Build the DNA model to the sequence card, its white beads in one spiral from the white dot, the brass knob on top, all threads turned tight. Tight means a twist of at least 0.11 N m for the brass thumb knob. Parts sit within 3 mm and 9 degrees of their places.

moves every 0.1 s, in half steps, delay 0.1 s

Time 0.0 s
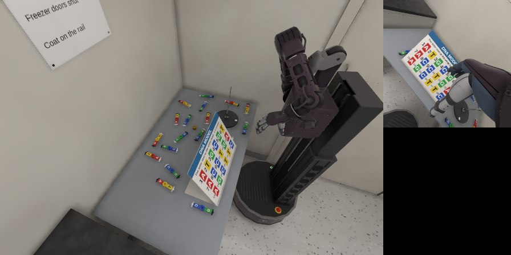C549 R580654372500600500401500515081t513490603i518589604m503590605r489590602l476588586e594584430

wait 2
Ri501500500r500491501l500498501
Rm501500500r500464495l502480506
Ri502500500m502500500r502446473l505455497
Rr502455456l506448474
Rl504465460
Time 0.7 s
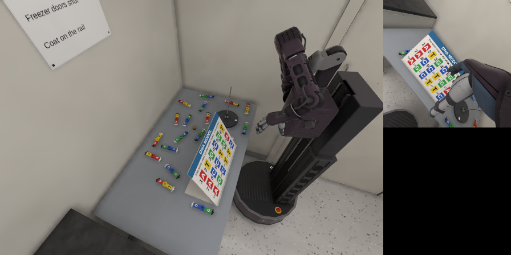C549 R580654372500600500401500515081t513490603i519589604m505590605r490544589l479556590e594584430

Rr501496480
Rl500499487
Rt500501500i500499500m500499500r500501495l500501495
R487500507t500512501i500485501m500488500e502496510
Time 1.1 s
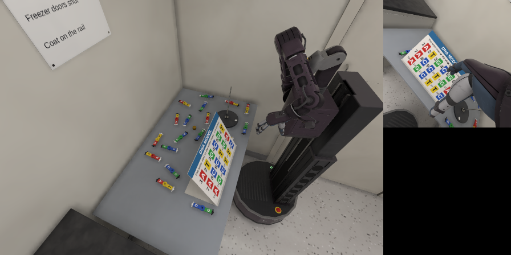C549 R580654372500600500401500515081t513489603i520589604m505590605r492533559l482532553e594584430

R470500520e505492521
R447500536t500515501i500487500m500488500e496496540
R430500551t500512500i500489500m500488500e479504555
R416502559t500513500i500488500m500488500e484504560
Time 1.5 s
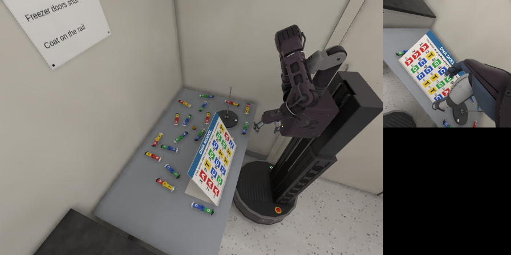C549 R572654377500600500401500514059t513503605i520573605m505577605r492534555l482533550e592583438

R412500561t500513500i500489500m500488500e490502558
R414498561t500505500i500495500m500493500e486508557
R416498559t500503500i500497500m500495500e474516558
R414502559i500499500m500499500e471522557
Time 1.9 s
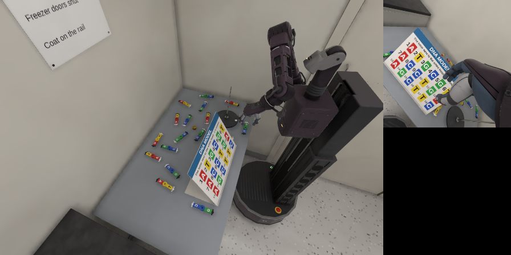C549 R557654388500600500401500514035t513515605i520562605m505564605r492534555l482533550e590584447

R414502559t500509499i500495499m500496499r500500499l501500499e473526554
R416500559t500503500i500499500m500498500r500499500l501500500e474528552
R416498559t501511498i500494499m500494498r500500499l500500499e475528548
R423500553t500498500i500502500m500500501r500500501l500500501e479526540
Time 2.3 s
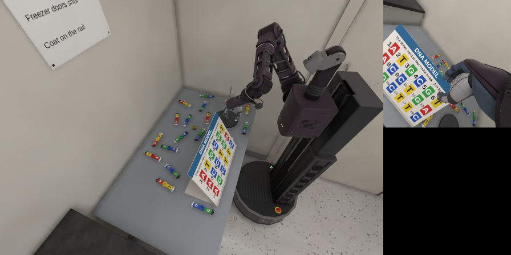C549 R540655400500600500401500514027t513520604i520559605m505561605r492534555l482533550e584589458

R439500542i500502500m500501500e483522529
R461500526m500502501e490514517
hold
hold
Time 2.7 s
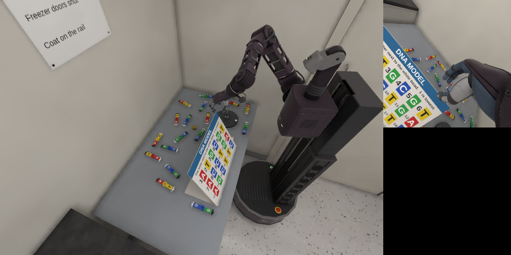C549 R527655409500600500401500514029t513519604i520560605m505561605r492534556l482533550e581594465

hold
hold
hold
hold
R501498496
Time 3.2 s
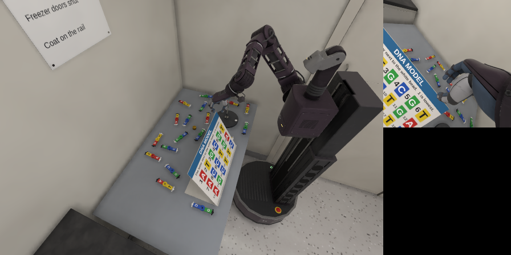C549 R527655409500600500401500515030t513518604i520561605m505561605r492534556l482533550e581594465

hold
R503498495
hold
R501500498
